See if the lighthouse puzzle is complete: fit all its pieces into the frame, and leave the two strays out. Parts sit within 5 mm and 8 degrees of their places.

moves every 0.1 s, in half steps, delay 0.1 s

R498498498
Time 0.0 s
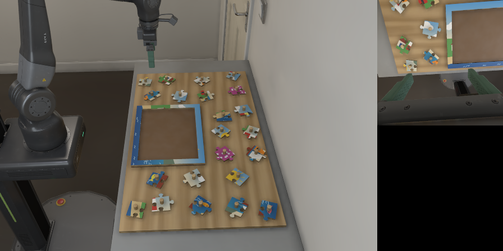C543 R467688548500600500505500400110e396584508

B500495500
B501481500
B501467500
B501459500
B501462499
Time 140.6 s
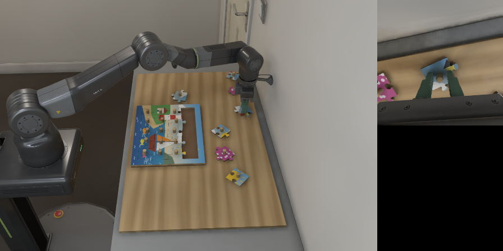C543 R557739532500600501493501400014e469658511

hold
hold
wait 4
R496496499
hold
hold
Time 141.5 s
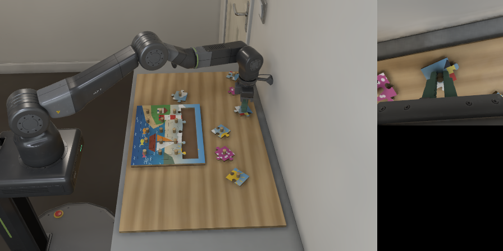C543 R556739532500600501493501400012e469657511

hold
R497466496
R493438497
R471440494500504498500
R442462493498508500500
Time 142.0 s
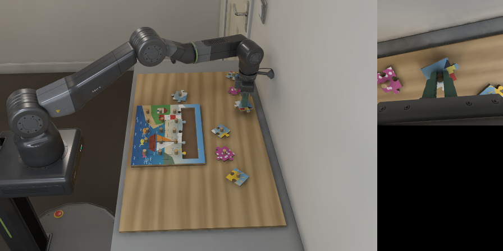C543 R554730532500600500491500400012e466649510

R413476489500510500500
R393486488500512500500
R378490487500514500500
R374494485500516502500
R376498485500516502500
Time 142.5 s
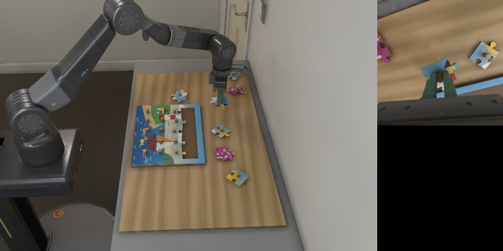C543 R525726530501600500479501402012e448619508

R384502486498514502500
R403504487498512502500
R425506489500510502500
R450510494500506502500
R471518494500504500500
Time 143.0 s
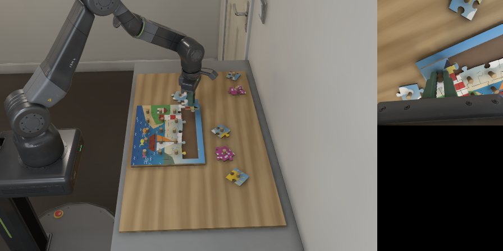C543 R502728528500600500469500405012e436608507

R485532496
R494540499
R498528500
hold
hold
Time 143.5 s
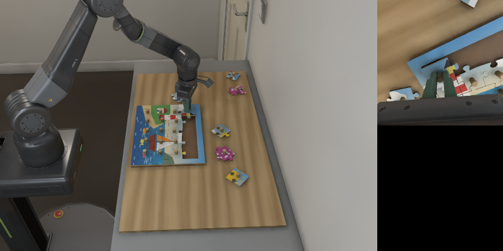C543 R500735528500600500468500405012e438610509

hold
R500500498
R500502498
R500504498
R498508498
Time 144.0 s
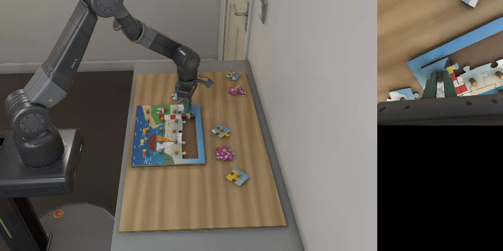C543 R500736528500600500468500405012e438611509

R498508498
R498506498
R498504498
hold
hold
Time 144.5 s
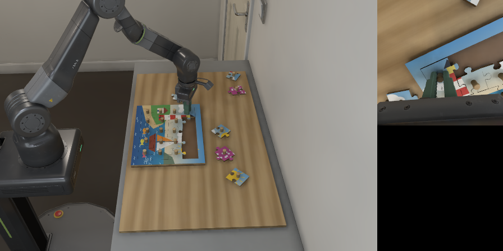C543 R500738528500600500468500405012e439612509

hold
R498498498500498500515
hold
hold
R500498498
hold
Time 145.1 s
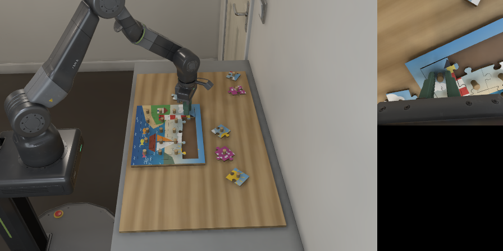C543 R500738528500600500469500405027e439612509

hold
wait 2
R498470498
R498444498
R498434498
R498442498
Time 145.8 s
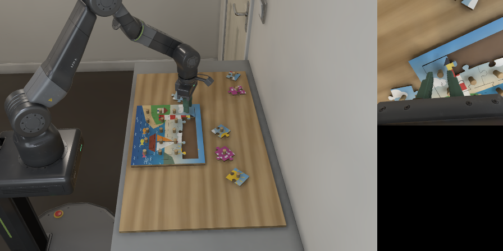C543 R500730528500600500469500405027e435607507

R498464498
hold
R500498498
R500498498
hold
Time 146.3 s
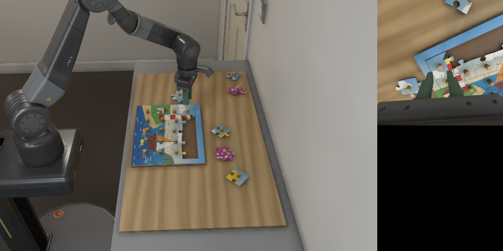C543 R500724528500600500469500405027e433605506

hold
B500503500
B501513500
B501527499
B501540499
B502549499
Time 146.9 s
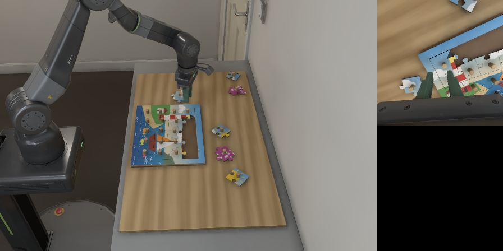C543 R500724538500600500469500405027e433605516

B503556499
B503560499
B502560499
B502556498
B502548498
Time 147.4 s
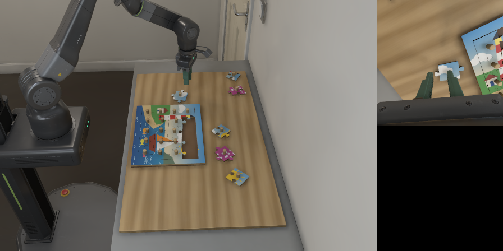C543 R500724567500600500469500405027e433605548

B502539499
B501527500
B500514500
hold
hold
